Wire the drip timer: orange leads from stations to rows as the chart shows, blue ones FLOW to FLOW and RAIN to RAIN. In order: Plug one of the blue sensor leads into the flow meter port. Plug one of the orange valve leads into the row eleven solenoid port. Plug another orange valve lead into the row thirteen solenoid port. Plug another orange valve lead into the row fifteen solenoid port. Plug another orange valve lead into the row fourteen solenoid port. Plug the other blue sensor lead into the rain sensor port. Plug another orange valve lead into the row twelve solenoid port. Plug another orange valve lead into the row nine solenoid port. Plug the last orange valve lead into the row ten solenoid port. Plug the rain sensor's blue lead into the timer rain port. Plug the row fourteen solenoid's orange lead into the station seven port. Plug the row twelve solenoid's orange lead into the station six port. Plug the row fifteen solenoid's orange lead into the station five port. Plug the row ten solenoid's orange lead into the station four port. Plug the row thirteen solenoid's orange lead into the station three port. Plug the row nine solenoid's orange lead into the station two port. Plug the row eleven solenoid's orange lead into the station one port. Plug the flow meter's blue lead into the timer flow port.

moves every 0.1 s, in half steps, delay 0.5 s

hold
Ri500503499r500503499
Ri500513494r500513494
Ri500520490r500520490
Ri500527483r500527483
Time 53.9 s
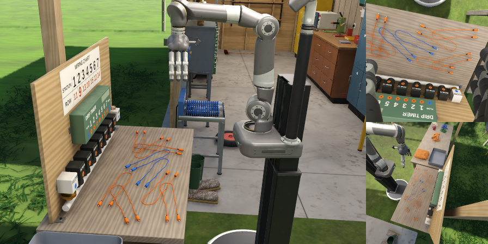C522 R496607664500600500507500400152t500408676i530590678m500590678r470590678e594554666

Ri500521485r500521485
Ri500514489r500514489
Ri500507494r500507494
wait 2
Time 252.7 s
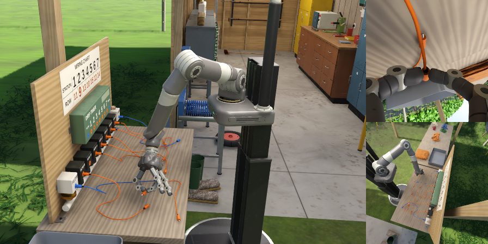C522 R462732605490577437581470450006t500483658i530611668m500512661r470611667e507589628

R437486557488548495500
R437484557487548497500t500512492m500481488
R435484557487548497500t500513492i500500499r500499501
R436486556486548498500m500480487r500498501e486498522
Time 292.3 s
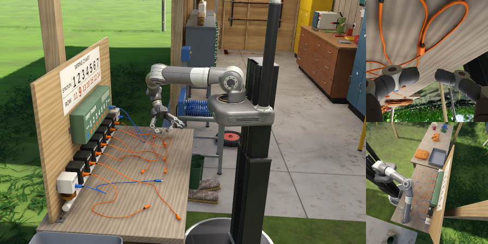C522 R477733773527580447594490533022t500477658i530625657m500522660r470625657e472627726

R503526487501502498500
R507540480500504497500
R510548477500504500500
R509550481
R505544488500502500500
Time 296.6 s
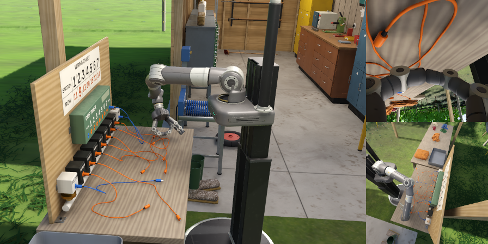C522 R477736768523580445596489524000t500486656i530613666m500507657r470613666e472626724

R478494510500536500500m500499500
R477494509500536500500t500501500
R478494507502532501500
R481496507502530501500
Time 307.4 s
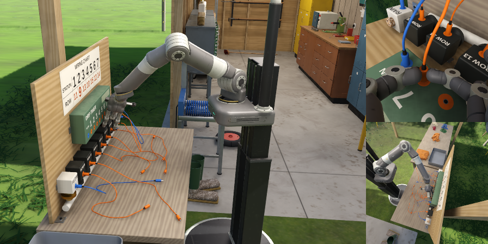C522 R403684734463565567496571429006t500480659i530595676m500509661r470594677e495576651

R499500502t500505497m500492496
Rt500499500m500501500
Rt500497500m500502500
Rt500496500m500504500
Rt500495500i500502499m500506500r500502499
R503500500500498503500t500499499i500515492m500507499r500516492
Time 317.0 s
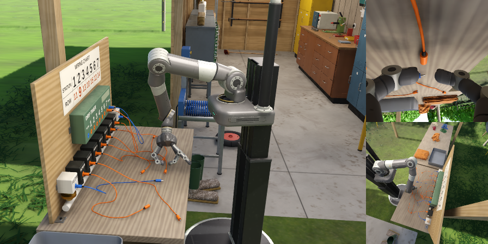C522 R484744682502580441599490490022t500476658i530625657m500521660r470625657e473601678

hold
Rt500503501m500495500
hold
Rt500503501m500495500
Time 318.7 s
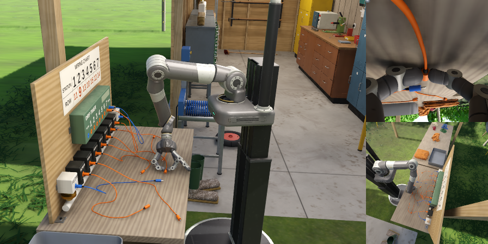C522 R483750682502581441599490490007t500482657i530623658m500512660r470621660e472607677

R480436514508514494500t500513492i500492505m500478485r500493504
R459438528516528488500t500511494i500492505m500481488r500493504
R443440538520538486500t500513492i500492505m500477485r500493504e537428476
R436440543520542486500t500515491i500492505m500474482e538434477
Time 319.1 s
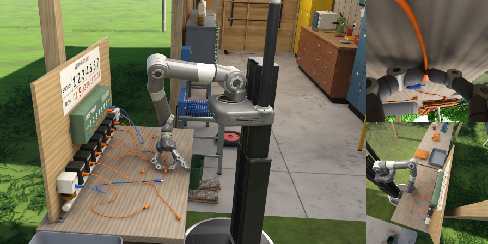C522 R484747682503581441599489490006t500483658i530616664m500512661r470612667e472604677

R435440544519546490500t500517489i500492504m500472479r500497501e538436483
R431440546518548497500t500519488m500469476
R434442546517548504500t500520487m500467474r500499500
R436442543518548510500t500522486i500498501m500466473r500497501
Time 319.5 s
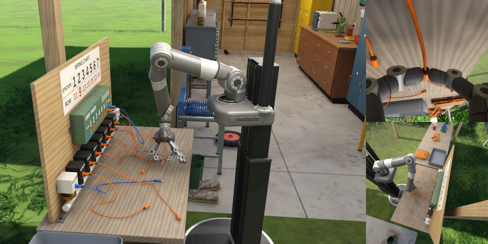C522 R477733686499586449595485473006t500483658i530605671m500512661r470602673e480585673

R441444541519546514500m500465472
R443448538520544517500t500522485
R446452535523542520500e548472454
R447454534526540522500
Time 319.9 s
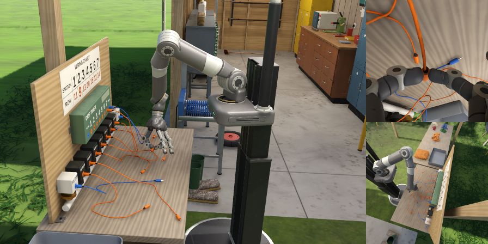C522 R464721695490592461582485444006t500483658i530597675m500512661r470598675e486575671

R453456530530536523500
R454458529533534523500
R454460529536532526500
R455464527539528526500
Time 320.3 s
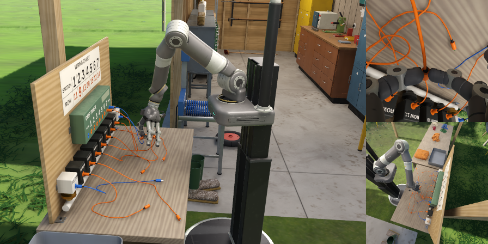C522 R448708706468594484554504416006t500483658i530595676m500512661r470595676e498562664

R455464524541526523500
R455464524545524521500
R453470520542518518500
R447476515536512513500
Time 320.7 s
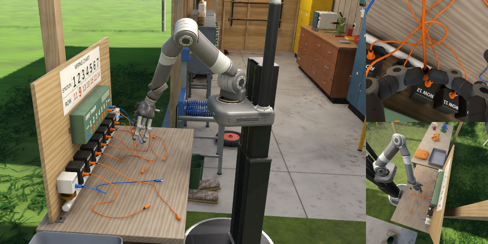C522 R437698714452587515526530408006t500483658i530595676m500512661r470595676e508564648

R447486512526508509500
R455496509
R470498504504500501500
R487500502t500519487i500497501m500468475r500497501
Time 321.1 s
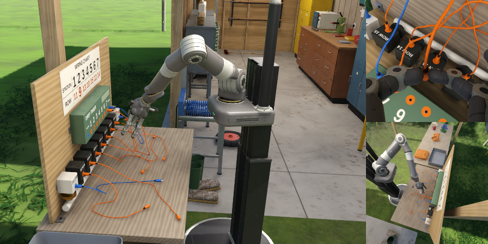C522 R429690720446571545505556417006t500483658i530595676m500512661r470595676e514578630

Rt500516490i500494502m500473480r500493503
Rt500513492i500493503m500477484r500492503
Rt500511494i500497501m500481487r500497501
Ri500501500r500502499
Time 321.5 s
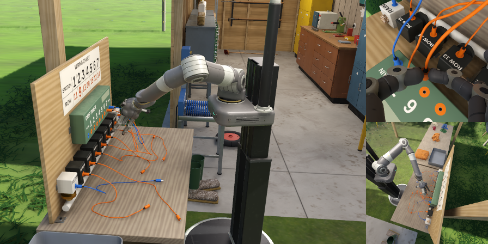C522 R417686723445558561495570429006t500483658i530595676m500512661r470595676e513593622

Ri500504499r500504498
hold
Ri500502499r500503499
hold
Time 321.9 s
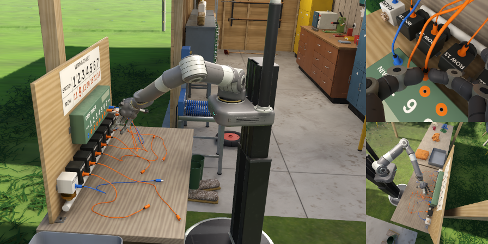C522 R416687723445558561495570429006t500483658i530589678m500512661r470588679e513593622

hold
hold
R498498499
R488494495501500498500
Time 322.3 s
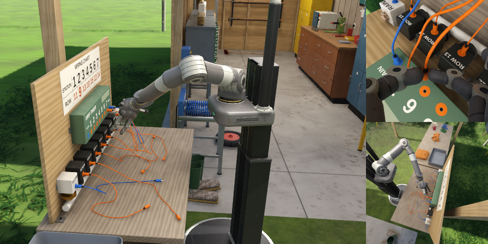C522 R416687723445558561495570429006t500483658i530593678m500512661r470591677e513593622

R475490492
R465490491500500497500
R464490493501502496500
R467492498
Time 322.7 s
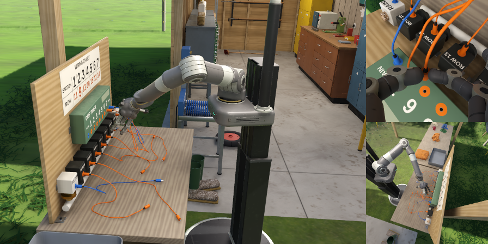C522 R416687723445558561495570429006t500483658i530593677m500512661r470594677e513593622

R473498501
R486500501
R496500499
hold
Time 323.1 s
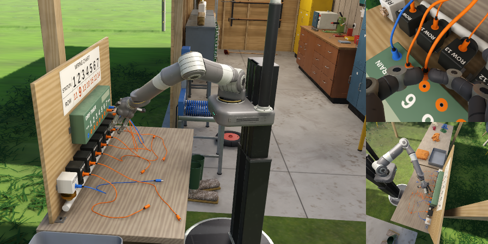C522 R411685722446558561496571430006t500483658i530593677m500512661r470594677e509588627

hold
hold
hold
R496500502
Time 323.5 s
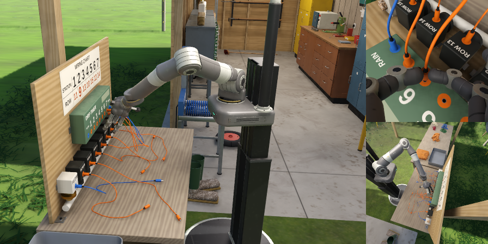C522 R406684721447558562496571430006t500483658i530593677m500512661r470594677e507587630

R492500503497500500500
R487500502
R487500502
R493500499
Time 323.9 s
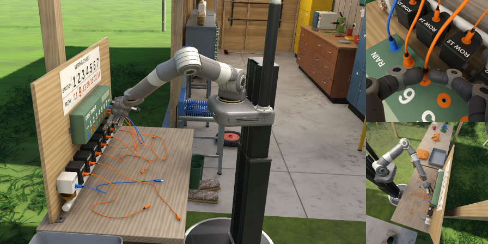C522 R406684721447558562496571430006t500483658i530593677m500512661r470594677e507587630

R496498499
hold
R496500499t500512493i500501499m500479485r500501500
R494500500t500514492m500476483
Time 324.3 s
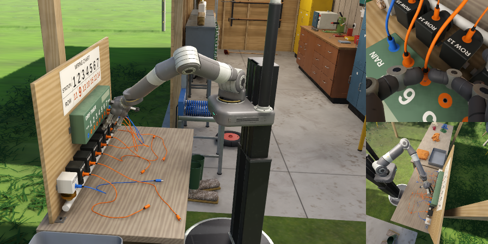C522 R404684722447559561496570429006t500483658i530593677m500512661r470594677e505586632

R494500500t500516490m500473480
R493500499t500518489m500470477
R492500501t500520487m500468474
Rt500522485m500465470
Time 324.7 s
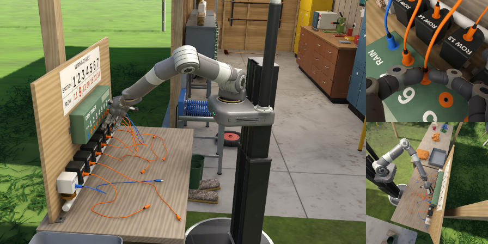C522 R403684722447559561496570429006t500483658i530593677m500512661r470594677e505586632

hold
hold
hold
hold
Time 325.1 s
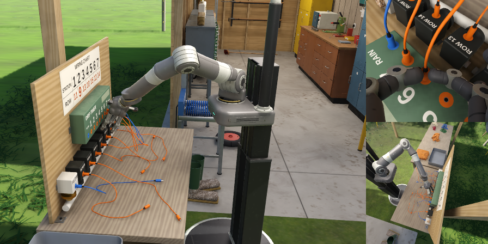C522 R403684722447559561496570429006t500483658i530594676m500512661r470595676e504586633

R490500499
R486500498
R483498498
R480498499
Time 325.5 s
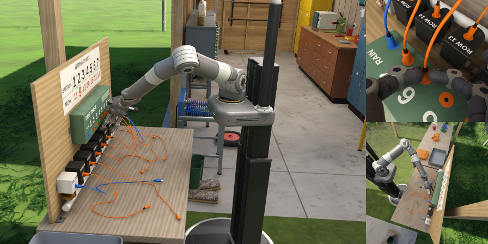C522 R403684722447559561496570429006t500483658i530594676m500512661r470595676e504586633

R480500499
R480498499
Rm500466472
R480498499
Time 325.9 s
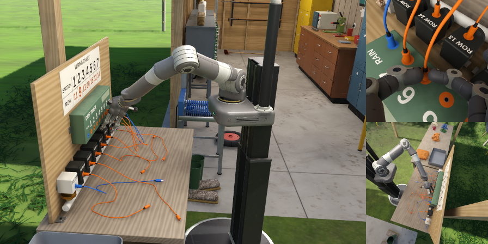C522 R402684722447559561496570429006t500483658i530594676m500512661r470595676e504586634

hold
hold
R490500499t500512493m500480488
R497500500t500499500m500499500
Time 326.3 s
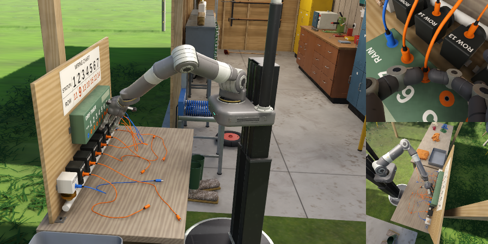C522 R401684722448559561496570429006t500483658i530594676m500512661r470595676e503585634

Rt500498500m500501500
Rt500497500m500503500
R499500502t500496500m500505500
R503500500t500493500i500509496m500510500r500506497
R517496499500502500500t500496499i500516491r500521488
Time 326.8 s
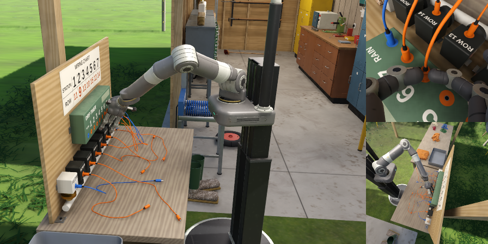C522 R401684721447559561496570429006t500482659i530594676m500511661r470595676e504585634

R535492499i500517491m500505499r500521487
R558488497i500516490r500517488
R578486496i500513491r500512491
R586484495i500511491r500509493
